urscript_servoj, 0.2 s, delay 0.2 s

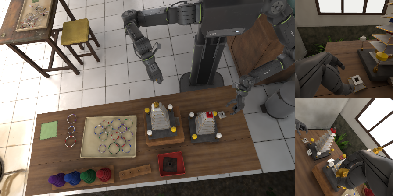R joints 126 107 -110 129 94 -71 -3, 372 -373 1172, 0 0 -100, 89 45 0, 18, tips 12 24 104, 19 54 105, 5 55 105, -9 36 47, -18 35 43. L joints 30 40 -80 106 -13 -46 127, 449 49 863, 19 -61 -77, -95 -30 0, 28, tips 12 -11 104, 12 -67 105, 5 -36 62, -9 -34 55, -18 -32 50. Torso joints 845. Base. Camera 892 -304 2073, -41 -13 -90, -1 99 -14
servoj([2.2018, 1.8679, -1.9176, 2.2457, 1.6320, -1.2397, -0.0510]) # right
rq_move(198) # right
set_thumb([0.012, 0.024, 0.104]) # right
set_index([0.019, 0.054, 0.105]) # right
set_middle([0.005, 0.055, 0.105]) # right
set_ring([-0.009, 0.036, 0.047]) # right
set_little([-0.018, 0.035, 0.043]) # right
servoj([0.5295, 0.7060, -1.3897, 1.8501, -0.2307, -0.8028, 2.2233]) # left
rq_move(165) # left
set_thumb([0.012, -0.011, 0.104]) # left
set_index([0.012, -0.067, 0.105]) # left
set_middle([0.005, -0.036, 0.062]) # left
set_ring([-0.009, -0.034, 0.055]) # left
set_little([-0.018, -0.032, 0.050]) # left
set_torso([0.845])
set_base([0.000, 0.000, 0.0000])

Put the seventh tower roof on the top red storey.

servoj([2.2018, 1.8674, -1.9178, 2.2443, 1.6325, -1.2396, -0.0520]) # right
rq_move(246) # right
set_thumb([0.014, 0.036, 0.101]) # right
set_index([0.019, 0.049, 0.103]) # right
set_middle([0.005, 0.049, 0.102]) # right
set_ring([-0.009, 0.036, 0.046]) # right
set_little([-0.018, 0.034, 0.043]) # right
servoj([0.5087, 0.6149, -1.3856, 1.7342, -0.2810, -0.7815, 2.2383]) # left
rq_move(181) # left
set_thumb([0.013, -0.015, 0.104]) # left
set_index([0.012, -0.064, 0.105]) # left
set_middle([0.005, -0.037, 0.062]) # left
set_ring([-0.009, -0.034, 0.054]) # left
set_little([-0.017, -0.032, 0.049]) # left
set_base([0.000, 0.000, -0.0001])
